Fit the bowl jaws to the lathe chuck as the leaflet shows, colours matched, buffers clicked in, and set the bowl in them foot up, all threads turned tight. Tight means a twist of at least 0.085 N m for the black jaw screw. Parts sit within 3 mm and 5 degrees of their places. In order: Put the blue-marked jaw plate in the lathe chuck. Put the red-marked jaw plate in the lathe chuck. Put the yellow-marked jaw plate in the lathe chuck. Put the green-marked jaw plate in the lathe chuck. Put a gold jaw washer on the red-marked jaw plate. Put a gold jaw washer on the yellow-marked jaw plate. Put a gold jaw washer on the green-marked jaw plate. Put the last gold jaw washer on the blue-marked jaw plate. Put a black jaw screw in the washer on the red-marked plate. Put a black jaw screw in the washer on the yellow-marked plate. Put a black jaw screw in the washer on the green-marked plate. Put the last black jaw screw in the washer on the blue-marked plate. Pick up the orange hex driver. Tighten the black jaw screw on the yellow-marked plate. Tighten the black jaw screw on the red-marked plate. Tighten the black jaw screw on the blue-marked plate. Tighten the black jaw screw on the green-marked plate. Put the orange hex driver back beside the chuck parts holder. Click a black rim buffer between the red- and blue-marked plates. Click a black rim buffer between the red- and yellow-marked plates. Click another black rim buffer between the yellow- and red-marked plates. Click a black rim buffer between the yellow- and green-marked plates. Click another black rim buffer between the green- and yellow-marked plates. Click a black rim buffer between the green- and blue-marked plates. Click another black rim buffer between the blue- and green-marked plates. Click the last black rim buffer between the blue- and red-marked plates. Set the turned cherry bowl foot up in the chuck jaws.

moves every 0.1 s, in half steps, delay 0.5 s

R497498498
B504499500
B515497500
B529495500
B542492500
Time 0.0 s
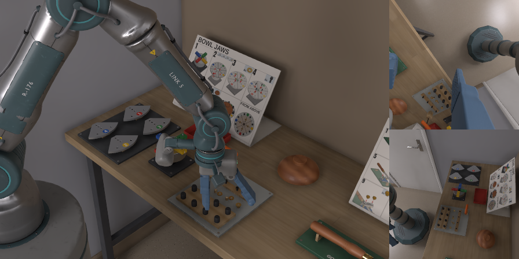C536 R505724483499600500400499506090e446585473

B552490500
R499498504 B559489500
B560489500
B557489500
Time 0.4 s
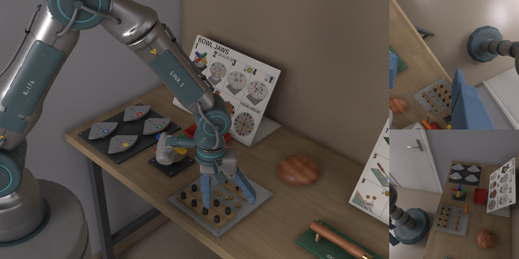C536 R506724487499600500400499507090e448585479

B550491500
B539493500
B526495500
hold
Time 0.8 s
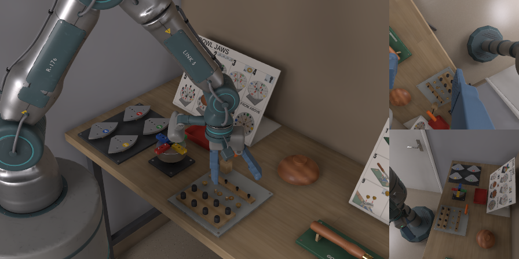C536 R513724512499600500400499507090e454585502

hold
hold
hold
hold
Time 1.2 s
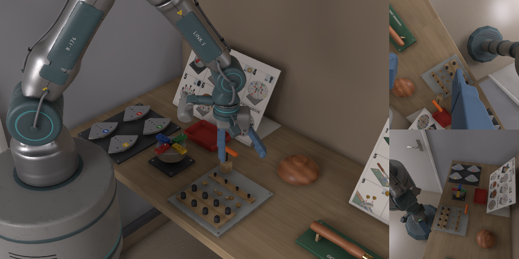C536 R517724529499600499400499507090e458585518

hold
hold
hold
hold
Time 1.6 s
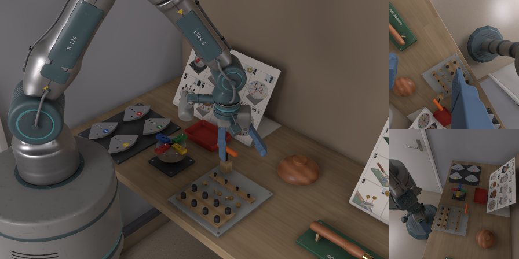C536 R517724528499600500400499507090e458585519

hold
hold
Re498506499
hold
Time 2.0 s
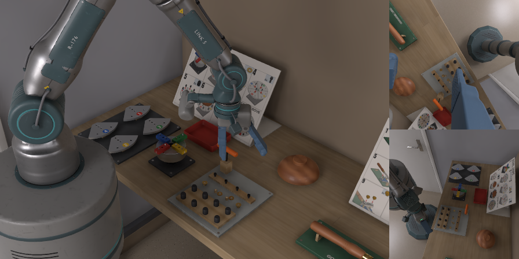C536 R517724529499600500400499507090e459585519

R497496498e493510500
Re491510499
Re490514497
R498496499e490514497
Re488516499
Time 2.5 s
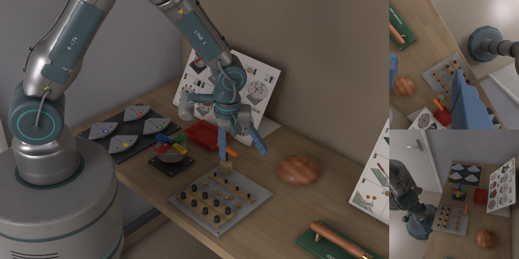C536 R517724529499600500400499507090e458585519

Re487516498
Re485518497
Re484520498
Re482522497
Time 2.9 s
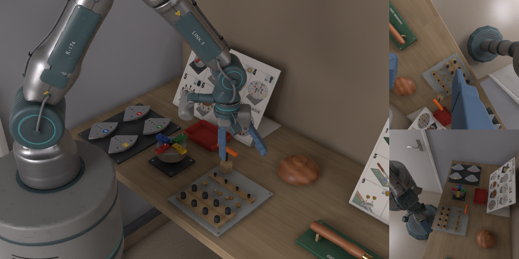C536 R517724529499600500400499507090e455588519

Re482524497
R497496498e481526496
Re481526496
Re481528496
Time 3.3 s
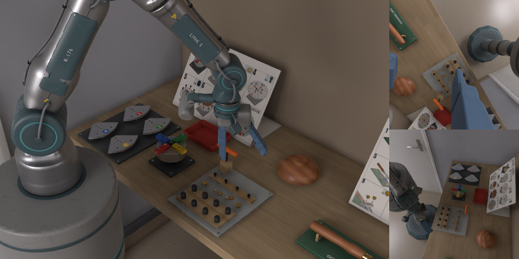C536 R517724529499600500400499507090e453590518

Re481530496
Re481532496
Re480532497
Re481534496
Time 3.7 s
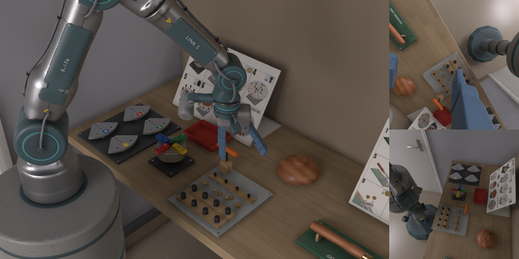C536 R517724529499600500400499507090e447596517

Re481536496
Re481536496
Re482536497
Re482536497
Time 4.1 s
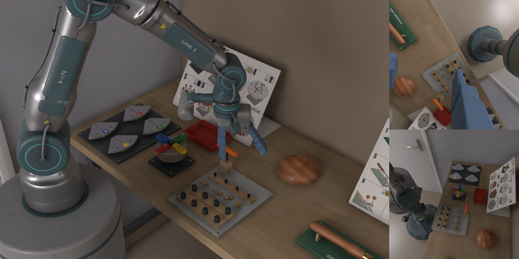C536 R517724529499600500400499507090e442602516

Re484538498
Re484538498
Re485538497
R497498498e487538498
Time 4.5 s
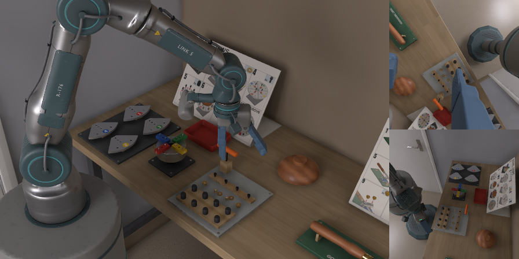C536 R517724529499600500400499507090e437610515

Re487538498
Re487538498
Re488540499
Re490540497
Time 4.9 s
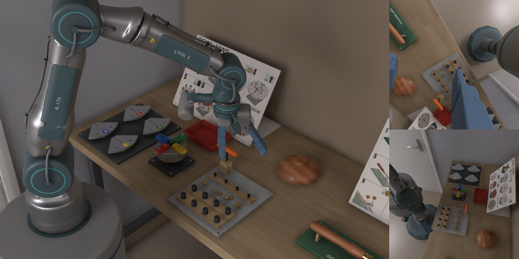C536 R517724529499600500400499507090e434616515

Re490540497
Re491540499
Re491540499
Re493540500
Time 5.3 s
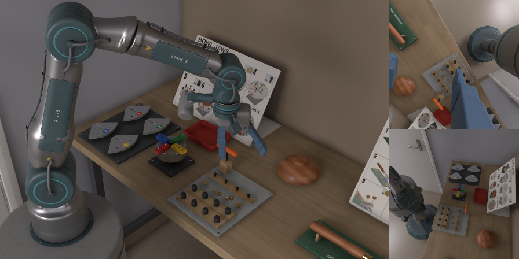C536 R517724529499600500400499507090e430624514

R497498498e493540500
Re494540498
Re496540499
Re497540500
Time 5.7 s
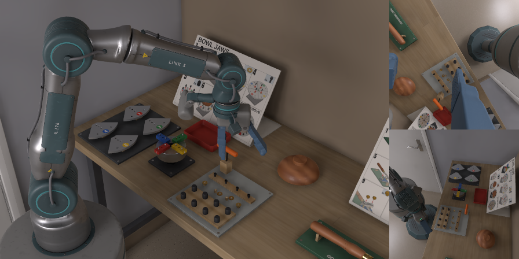C536 R517724529499600500400499507090e428632514

Re497540500
Re497540500
Re500540500
Re500540500
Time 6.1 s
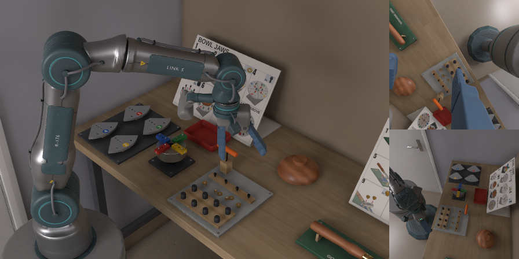C536 R517724529499600500400499507090e425643513

Re500536500
R496500499e500532500
Re502526501
Re503522500
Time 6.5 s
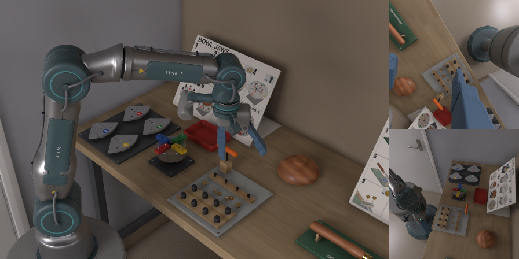C536 R517724529499600500400499507090e424651513

Re503520500
Re504520501
hold
Re503514500
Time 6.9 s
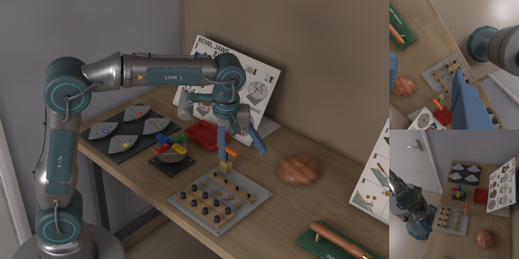C536 R517724529499600500400499507090e424657513

hold
hold
Re503506500
hold
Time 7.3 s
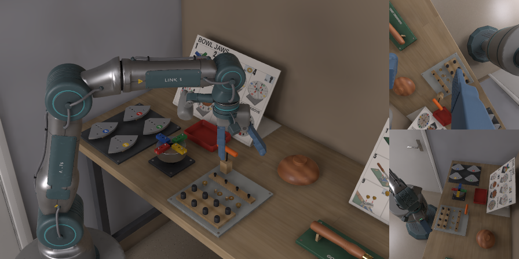C536 R517724529499600500400499507090e424661513

hold
hold
hold
R486494512500492500500
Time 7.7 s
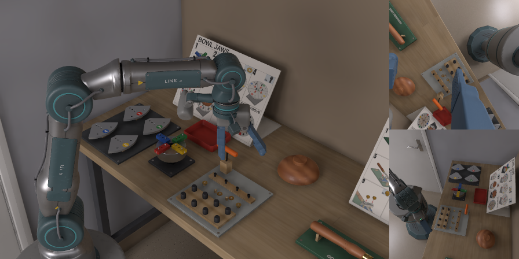C536 R517724529499600500400499507090e424663513

R472492529499482502500
R454498550500470503500
R443510565500462503500
R436520575499456504500
R432522579499454504500
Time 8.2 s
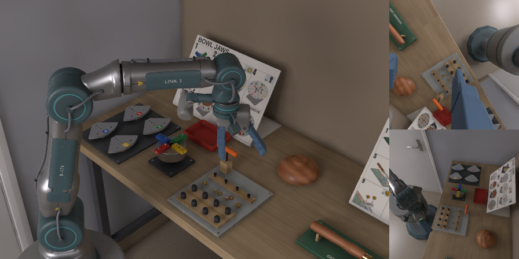C536 R517724530499600500400499506090e424663513

R432526579499454504500
R432528579499454504500
R432530579501454506500
R432528579501454506500
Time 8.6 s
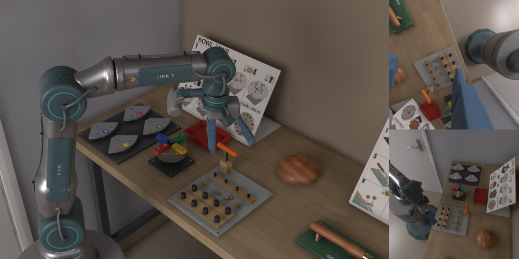C536 R507725541497600499402497482090e417662514

R431530578499454504500
R431532578499456504500
R432532579499456504500
R434532578498454503500
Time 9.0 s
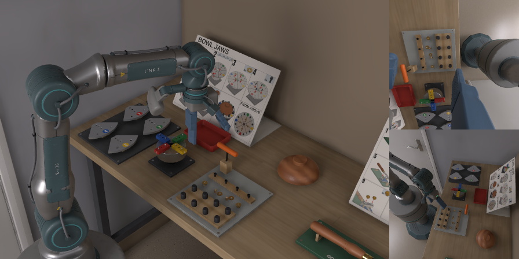C536 R495730556496600496411494454090e414662515

R434534578499454502500
R432534579500456503500
R432534579498456503500
R432534579498454503500
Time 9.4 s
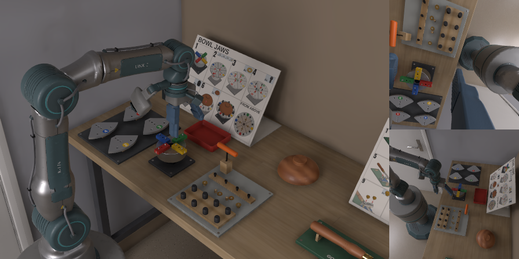C536 R480737573494600493432491427090e412662517

R432536579499454502500
R434536578499456502500
R434538578499456502500
R435538579497456500500
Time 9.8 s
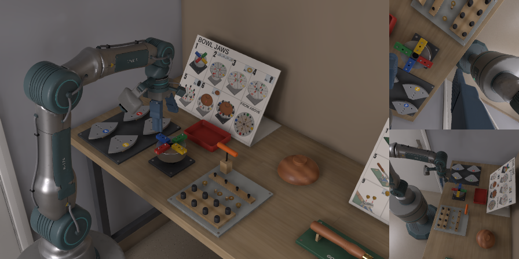C536 R465745592496599488464488408090e414663524

R434538578497456500500
R434540578497456500500
R434540578497456500500
R435542579500456500500
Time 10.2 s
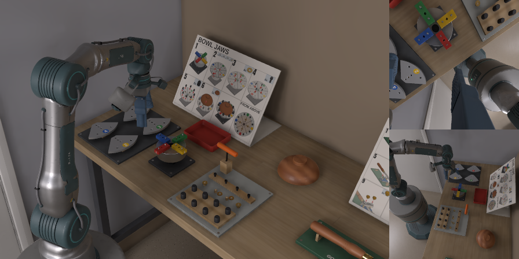C536 R451753609500599484496484401090e415665536

R436544577500456500500
R437544573498456499500
R439544570498460499500
R447544563498466499500
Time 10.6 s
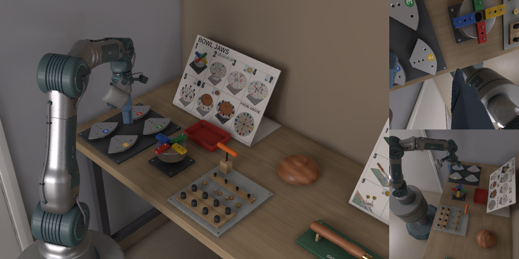C536 R437762625506598482528481406090e413670550

R463538545501474498500
R478530526503484500500
R491514509502492501500
R499504502
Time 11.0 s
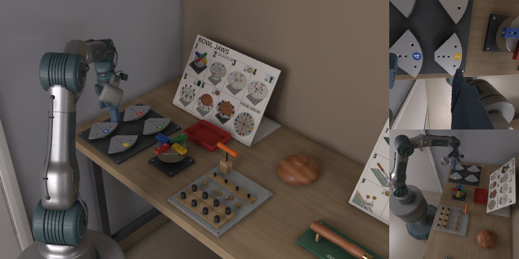C536 R423772641512598482557479421090e408678565

hold
hold
hold
hold
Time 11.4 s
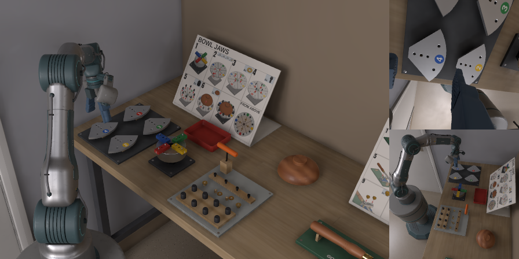C536 R416779650516597484569477431090e405682571

R500496497
hold
R500496497
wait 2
R502520504500502500500
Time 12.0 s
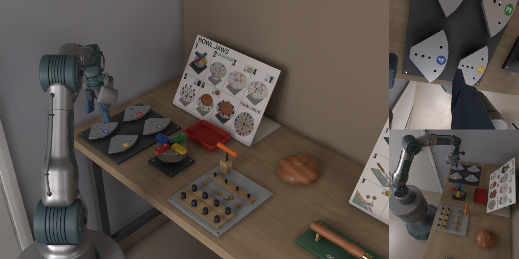C536 R416780650515598484570478432090e405682571

R501544508
R502560511500502500500
R500558510501502498500
R500546503
R500530500
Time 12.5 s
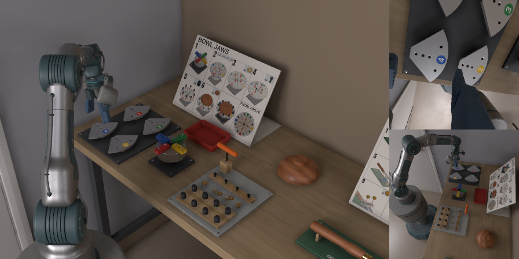C536 R416780650515598484569478431090e405682571

R501512498502500501500
hold
R500498497
hold
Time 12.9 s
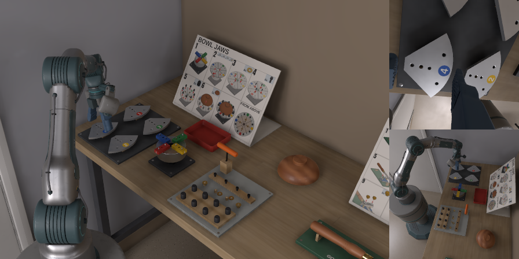C536 R416793653516597484568477430090e405687577

R500498497500500500483
R501498498
hold
hold
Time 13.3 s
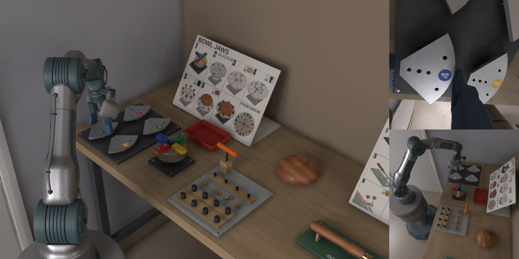C536 R416795653515598484568478430090e405688578

hold
hold
hold
hold
R500480497
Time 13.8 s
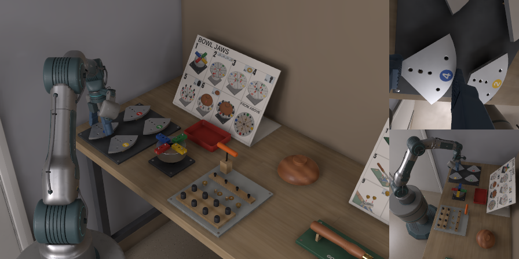C536 R416795653515598484568478430084e405688578

R502464497500504500500
R511454495500518500500
R522454496500536500500
R538458495502558501500
R549462491502576501500
R553468489502584501500
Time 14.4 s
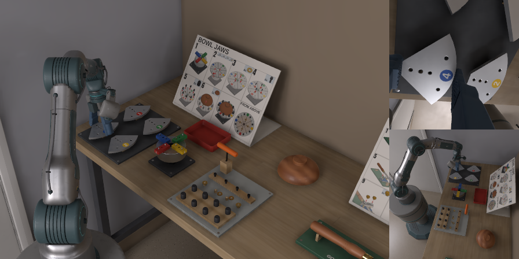C536 R416793653515597484568478430084e405687577

R554470490500586500500
R554472490499586502500
R554474490500586503500
R553476489502586501500
